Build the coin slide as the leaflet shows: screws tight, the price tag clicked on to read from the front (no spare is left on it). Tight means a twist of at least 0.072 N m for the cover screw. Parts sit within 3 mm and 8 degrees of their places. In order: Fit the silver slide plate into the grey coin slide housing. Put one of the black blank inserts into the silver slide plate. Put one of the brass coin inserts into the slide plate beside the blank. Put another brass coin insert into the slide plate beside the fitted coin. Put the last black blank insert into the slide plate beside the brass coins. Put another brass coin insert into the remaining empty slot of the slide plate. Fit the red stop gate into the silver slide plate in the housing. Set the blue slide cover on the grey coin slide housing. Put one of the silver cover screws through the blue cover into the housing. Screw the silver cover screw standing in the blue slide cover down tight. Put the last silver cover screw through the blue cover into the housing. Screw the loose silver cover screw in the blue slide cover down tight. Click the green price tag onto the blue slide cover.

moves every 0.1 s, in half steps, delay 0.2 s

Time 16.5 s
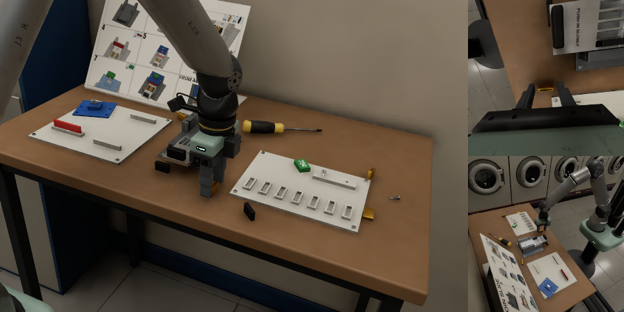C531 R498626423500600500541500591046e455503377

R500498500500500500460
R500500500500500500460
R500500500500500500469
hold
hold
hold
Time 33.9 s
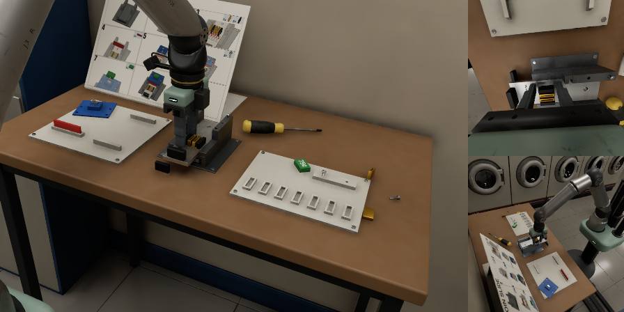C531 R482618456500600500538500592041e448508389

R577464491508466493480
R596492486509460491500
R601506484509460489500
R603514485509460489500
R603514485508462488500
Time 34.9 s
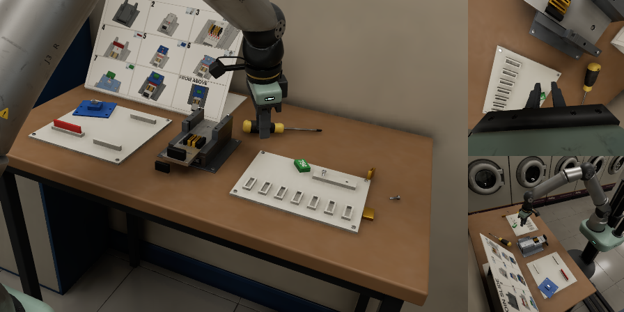C531 R528608449513598516476487596021e470511377

R601514484505464485500
R603514485504464482500
R601514484504466482500
R599516485502464481500
R599520485503460479500
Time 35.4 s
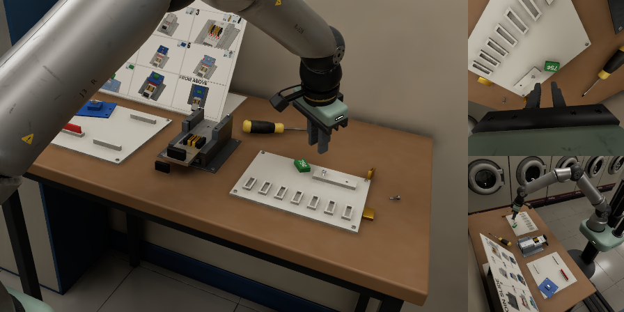C531 R554611445519595524446490584021e483519374

R584530489502466481500
R564536489502478486500
R533524495501488492500
R510506498
R499500502
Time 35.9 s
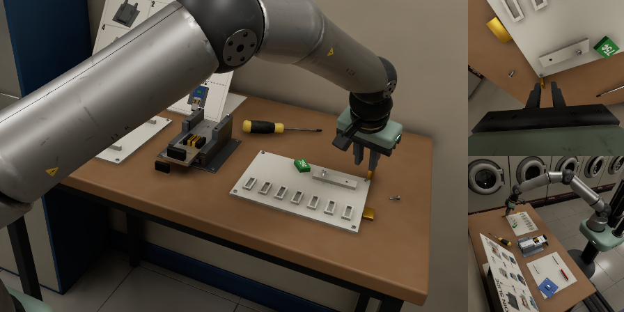C531 R580619441526591533421500562021e499534368

hold
R500502500
R504508506
R509520513
R511526514
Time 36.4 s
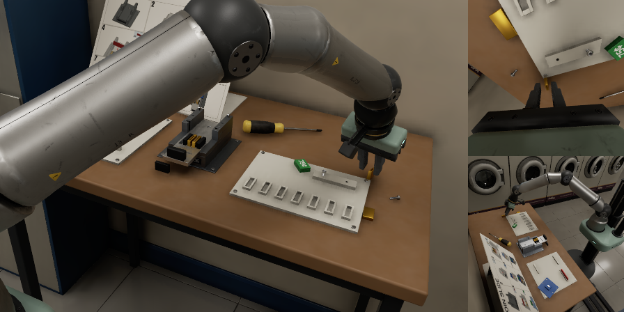C531 R580620441526591534421500561021e499535369

R508524512
R504514506
hold
hold
hold
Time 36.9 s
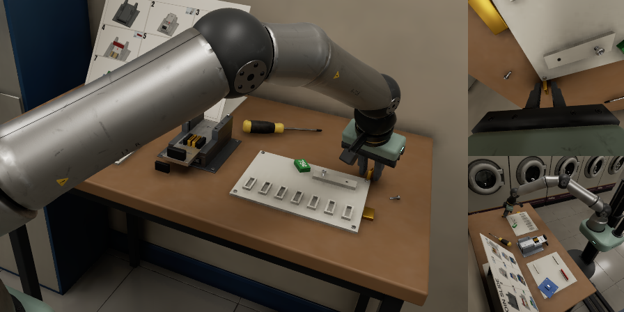C531 R582625444526591533421500561021e501540371

R500500500500500500479
hold
hold
hold
hold
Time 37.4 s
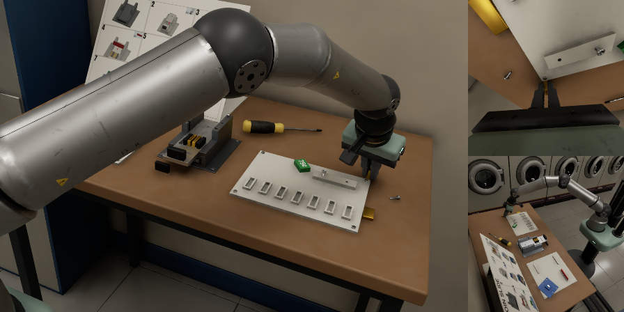C531 R582625444526591533421500561006e501540371

hold
R500468500
R501440494
R494444464
R488468433
R483486416
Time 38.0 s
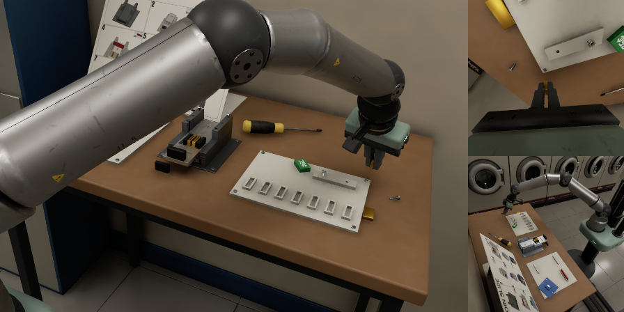C531 R582617442526591533421500561006e500537370

R482500409
R483508407
R483510407
R483514407
R483518411
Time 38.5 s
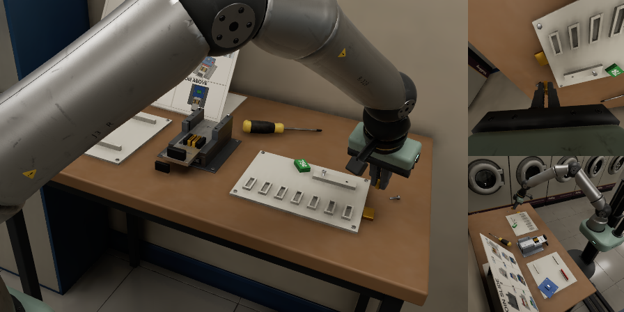C531 R577615418526590534421500561006e496522354

R487526426
R490534445
R494530469
R498520490
R500512500
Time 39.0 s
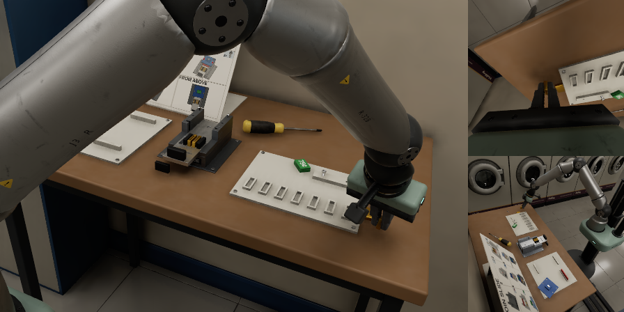C531 R573623398526590534421500561006e495518339

R500510500
R500506500
R500504500
hold
hold
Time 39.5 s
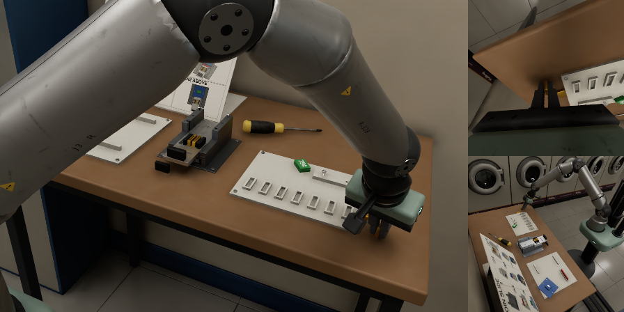C531 R573625398526591533421500561006e496519340

R500502500500500500510
hold
hold
hold
hold
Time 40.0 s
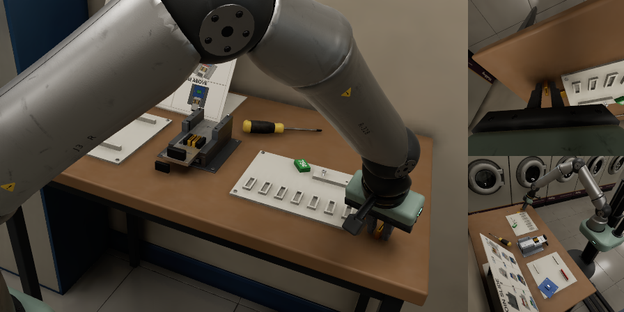C531 R573625398526591533421500561016e496519340

hold
R500468500
R500442500501506503500e478476495
R501460503501532518500e484486521
R502494505501560531529e495502550
R501506507498574534500
R501504503496578533500
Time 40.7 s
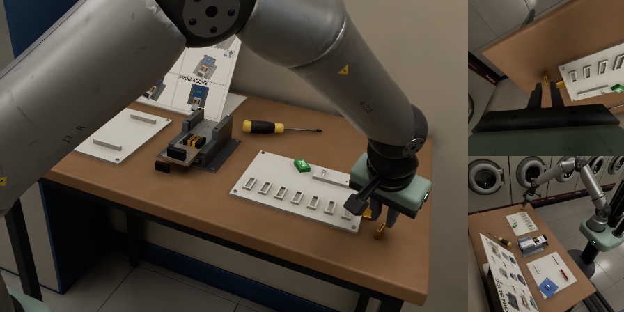C531 R573617397524592531428495570016e493516341

R501504507495578531500
R502506505494578528500
R502504505491580525500
R502506505490580522500
R500506504487580518500
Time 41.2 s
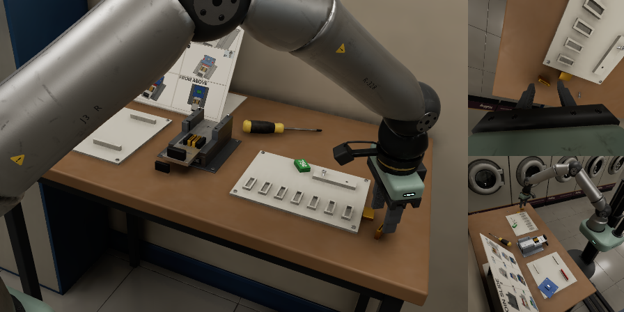C531 R574619399510599513506487599045e493522361

R501504503486574516500
R500502504491546509500
hold
hold
hold
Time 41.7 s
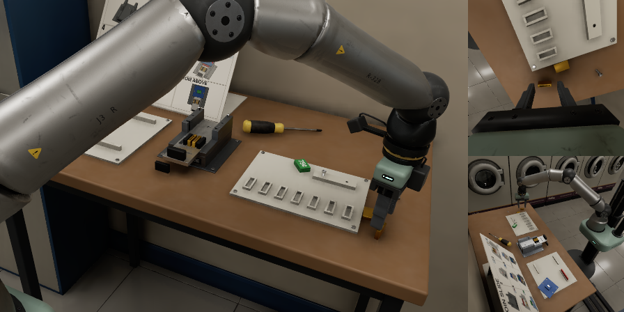C531 R574620400500600500561500579045e495529370

R499510497
R498522495e505504494
R499528497e509508495
R501524498
R500514500
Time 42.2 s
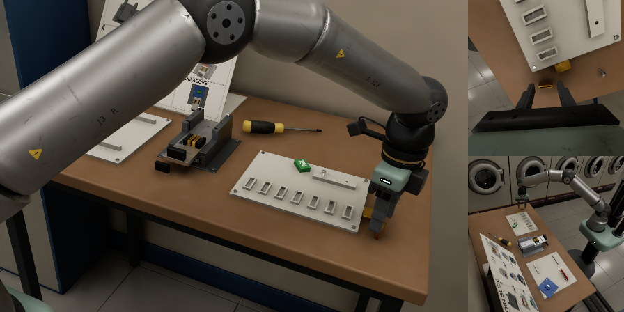C531 R574623400500600500561500579045e496531369

R498506499
hold
hold
R500500500500500500460
R500500500500500500460
R500500500500500500460
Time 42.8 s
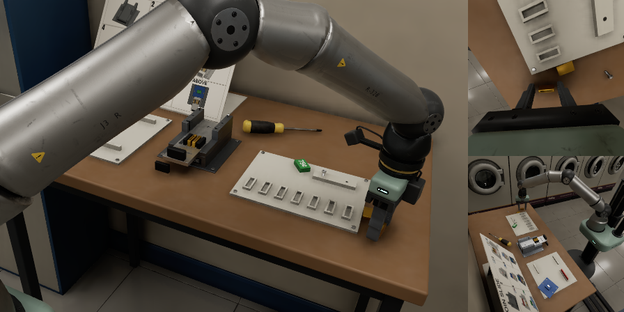C531 R574626400500600500561500579045e496531370

R500500500500500500490
R500500500500500500490
R500500500500500500490
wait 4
R500468500
R497438503
R468434518500496500500
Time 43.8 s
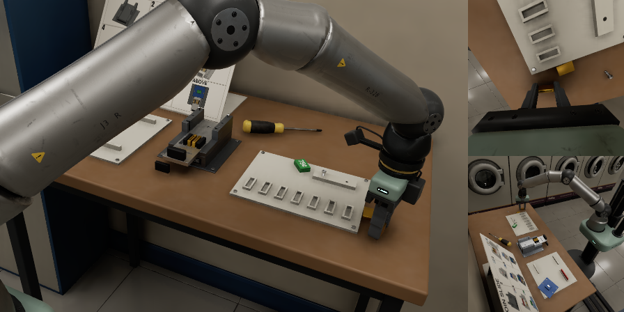C531 R574623400500600500561500579031e496530369

R437448537500494500500
R420460552498494499500
R413474553499494502500
R410482554499494502500
R410482554500494500500
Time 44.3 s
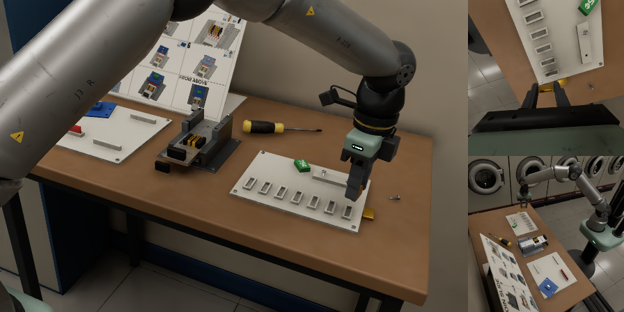C531 R557610410500600500557500582031e482517372

R409482556500494500500
R410482554499494502500
R412482555499494502500
R412482555500494500500
R410482554500494500500
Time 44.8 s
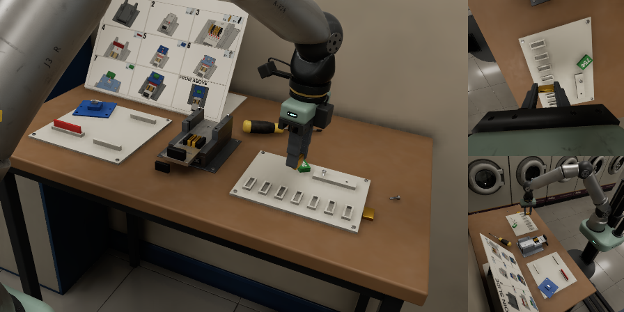C531 R534606424500600500553500585031e470509375

R410482554500494500500
R410482554500494500500e463486503
R409482556499494502500
R412482555499494502500
R410486554502494501500
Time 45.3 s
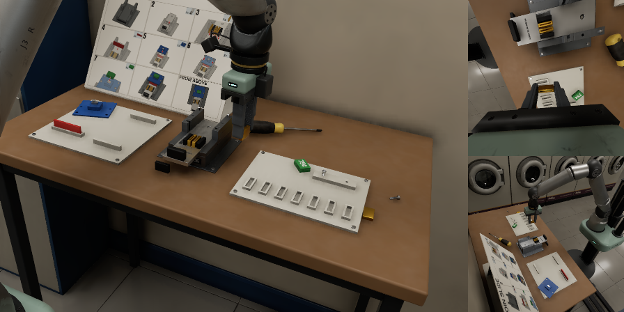C531 R506600440500600500547500588031e455503377

R411494552502494501500
R415510552500492500500
R433536542500492500500
R455556528500494500500
R478568514500494500500
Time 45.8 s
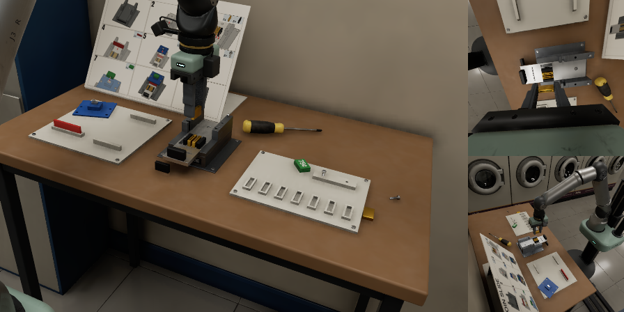C531 R483602455500600500541500591031e447503382

R490570507
R497544501502498501500
hold
hold
hold
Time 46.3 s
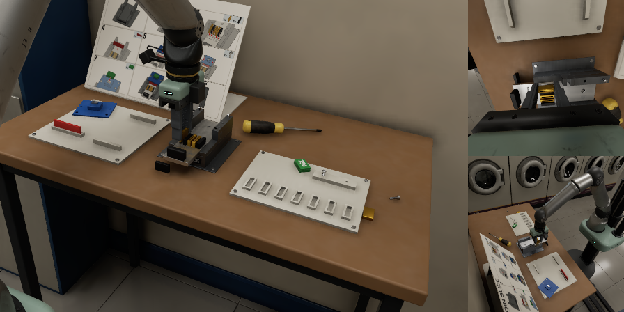C531 R480615457500600500539500592031e448507388

R500504500
R502506501
R502508501
R500508500
R498508499
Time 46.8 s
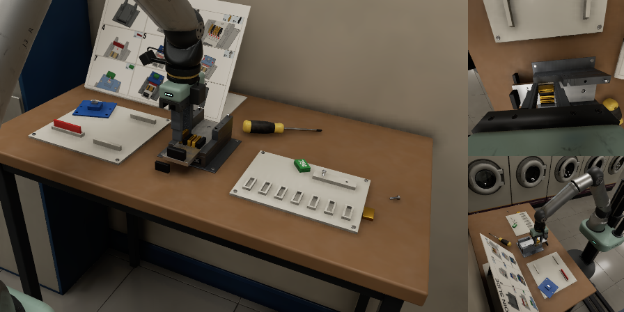C531 R480616457500600500539500592031e448508388

R497508501
R498504499
R501504498
hold
hold
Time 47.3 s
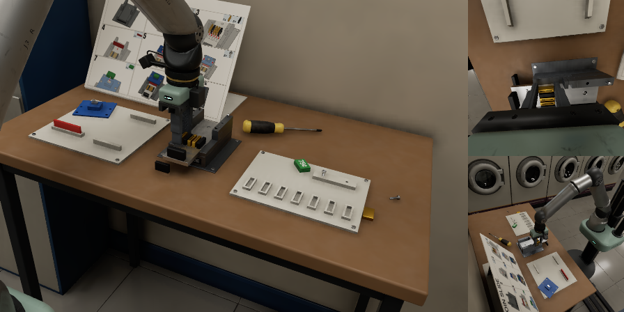C531 R480618457500600500538500592031e448508389

R500502500500500500510
hold
hold
hold
hold
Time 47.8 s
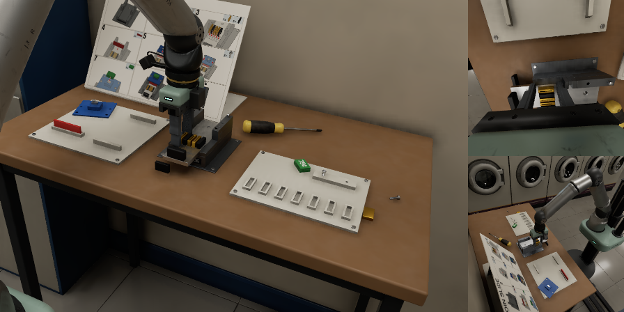C531 R480618457500600500539500592041e448508389

hold
R500454500
R495414502
R464426508
R434464516498500499479
R414492521
R408508520
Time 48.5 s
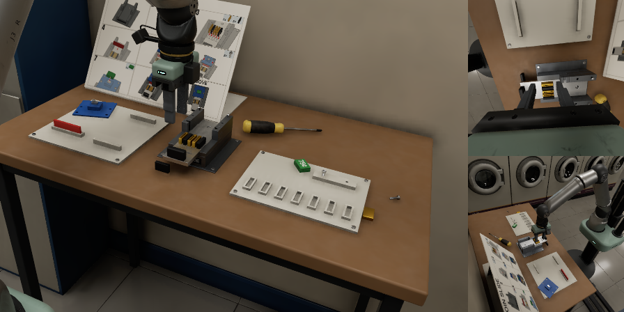C531 R472604458500600500539500592029e443503384

R407514522
R408514520e475502511
R408516520e475504513
R410516521
R407516522
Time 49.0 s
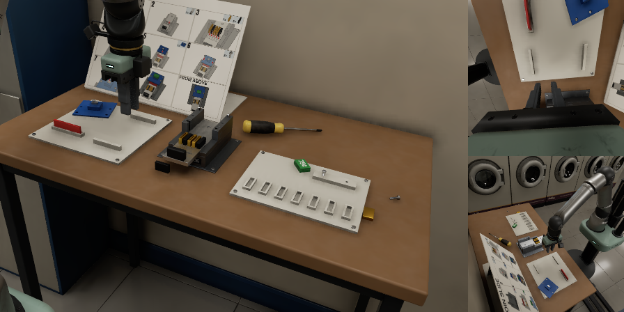C531 R449607464501600500539500592020e435503386

R407516522
R410520521
R412524520
R426530517
R444534512
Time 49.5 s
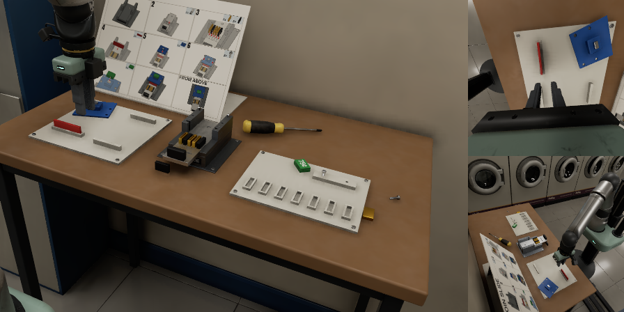C531 R423612470501600500539500592020e425506391

R471522507
hold
hold
hold
R500502500
